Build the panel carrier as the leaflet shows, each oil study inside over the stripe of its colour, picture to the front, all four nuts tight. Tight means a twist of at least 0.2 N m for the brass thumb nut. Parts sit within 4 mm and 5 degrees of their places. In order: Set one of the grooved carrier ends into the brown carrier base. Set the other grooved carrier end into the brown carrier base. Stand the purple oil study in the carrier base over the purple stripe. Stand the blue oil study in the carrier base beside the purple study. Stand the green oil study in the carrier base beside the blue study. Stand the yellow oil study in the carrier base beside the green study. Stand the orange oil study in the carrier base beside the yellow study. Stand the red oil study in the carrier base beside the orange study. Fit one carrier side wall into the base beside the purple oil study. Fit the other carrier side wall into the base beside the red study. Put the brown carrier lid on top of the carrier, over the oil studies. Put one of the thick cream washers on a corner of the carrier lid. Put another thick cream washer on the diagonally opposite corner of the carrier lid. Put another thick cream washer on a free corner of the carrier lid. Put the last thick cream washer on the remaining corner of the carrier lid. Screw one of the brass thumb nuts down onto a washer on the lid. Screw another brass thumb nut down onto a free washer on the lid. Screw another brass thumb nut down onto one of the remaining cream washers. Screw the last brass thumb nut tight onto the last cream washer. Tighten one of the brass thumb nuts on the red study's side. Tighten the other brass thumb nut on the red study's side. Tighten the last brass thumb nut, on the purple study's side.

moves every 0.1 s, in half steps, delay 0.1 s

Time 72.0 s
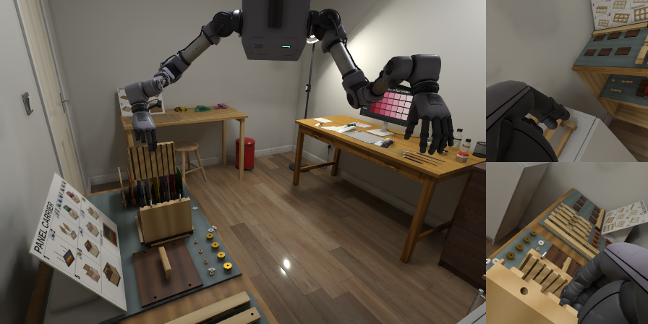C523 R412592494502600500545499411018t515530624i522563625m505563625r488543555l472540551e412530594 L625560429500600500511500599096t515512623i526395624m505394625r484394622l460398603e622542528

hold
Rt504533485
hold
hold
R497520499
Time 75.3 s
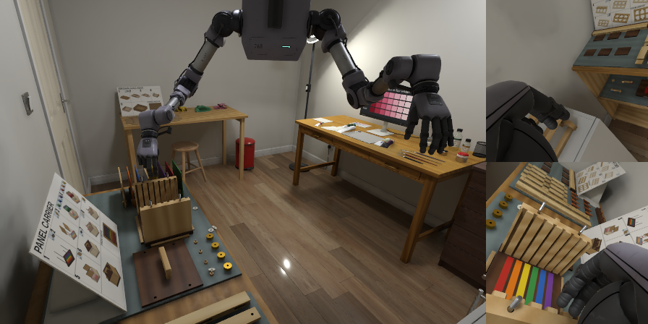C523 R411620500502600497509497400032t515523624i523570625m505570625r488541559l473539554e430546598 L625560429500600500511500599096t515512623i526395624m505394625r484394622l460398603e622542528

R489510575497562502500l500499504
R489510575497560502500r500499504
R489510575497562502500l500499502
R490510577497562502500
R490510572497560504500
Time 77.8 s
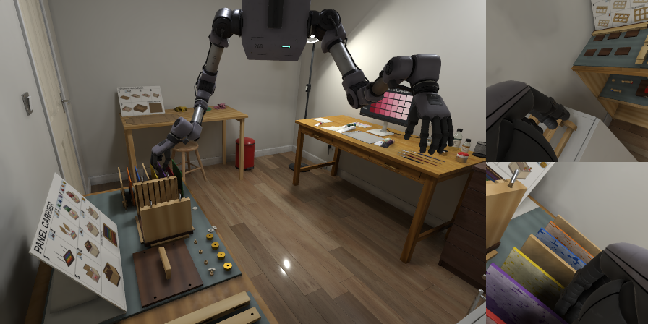C523 R406634537492600495415491449007t515536625i522560625m505557625r489540566l473537559e451549620 L625560429500600500511500599096t515512623i526395624m505394625r484394622l460398603e622542528

Rt500505500i500495500m500495500
Rt500500499i500495500m500500499
Rt500504499i500499500m500498499
Rt501512496i500496498m500495497r500500499l500500499
Rt502520493i499493497m500491496r500500497l500500497
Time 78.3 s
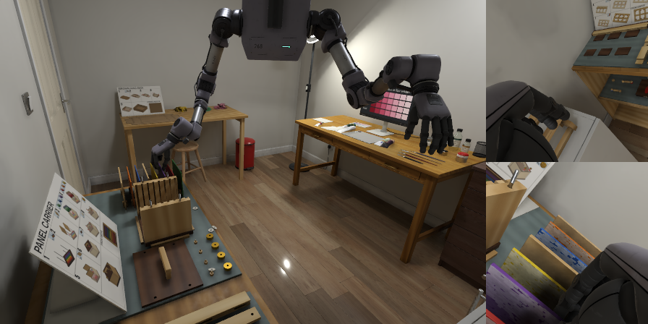C523 R406634537492600495415491449002t515538625i521555626m505554625r489540566l473537559e451549620 L625560429500600500511500599096t515512623i526395624m505394625r484394622l460398603e622542528

Rt503524490i499489495m500489494
R500496500r500500497
R500488500t503522491m500488494r500500497l500500498
R501466497l500500498
R503440494r500500497l500500498
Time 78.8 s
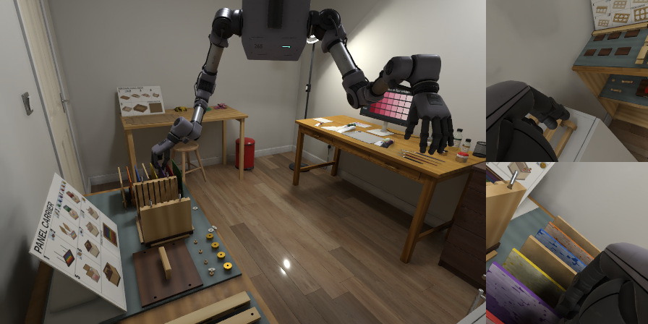C523 R406633537492600495415491449000t515541624i521555625m505554625r489540562l473537556e451549621 L625560429500600500511500599096t515512623i526395624m505394625r484394622l460398603e622542528

R505414488r500501497l500500498
R505398488
R505394488m500489495r500501498l500501498
R507392487
R506394483r500501498
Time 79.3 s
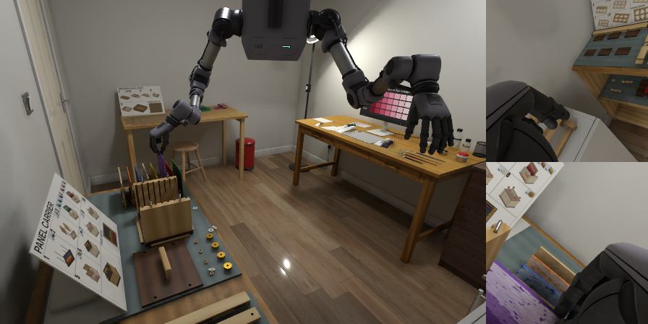C523 R407609534492600495415491449000t515541624i521555625m505553625r488541558l473538553e440540628 L625560429500600500511500599096t515512623i526395624m505394625r484394622l460398603e622542528

R506396474m500489494l500501499
R505418451
R506444428
R508468407503502501500
R504488397r500501500l500501499
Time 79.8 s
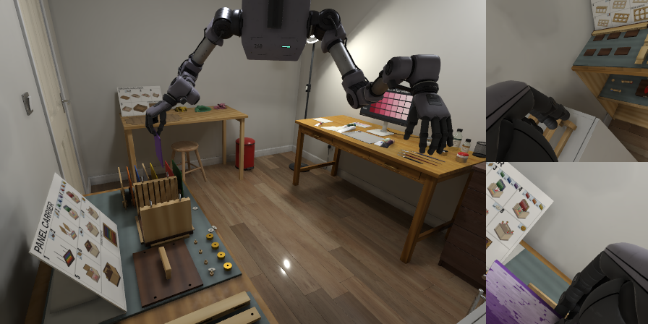C523 R409585523492600495415491449000t515541624i521555625m505553626r488542556l473539552e428536621 L625560430500600500510500599096t515512623i526395624m505394625r484394622l460398603e622542528

R507498389
R506500387501500502500
R507500389
R506500391501500502500
R506500391501500502500
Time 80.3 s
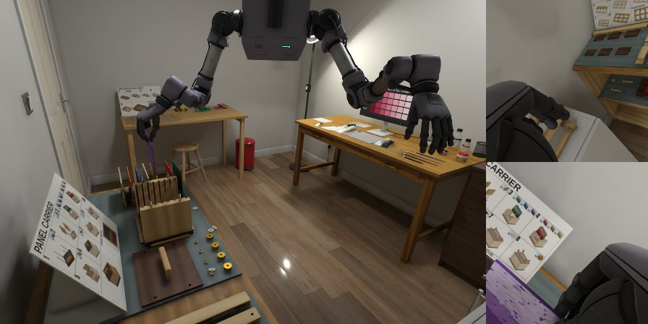C523 R410584494492600498414492449000t515541624i521555625m505553626r488543556l472540551e449557586 L625560429500600500510500599096t515512623i526395624m505394625r484394622l460398603e622542528

R505500394501500502500
R504504409501500502500
R502510430501500502500
R503528460
R500542484
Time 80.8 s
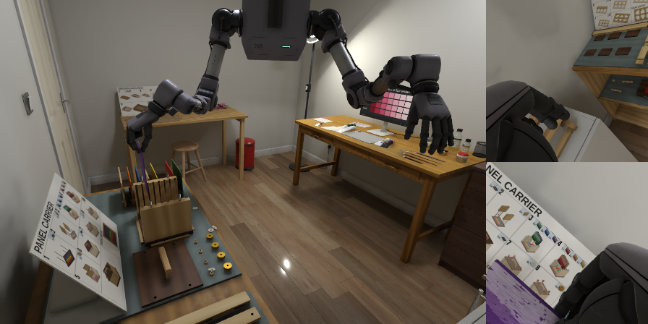C523 R411585468491600500414492449000t515541624i521555625m505553626r488543556l472540551e459556558 L625560429500600500510500599096t515512623i526395624m505394625r484394622l460398603e622542528

R501538497
R498520501
R498510501
R498508501
hold
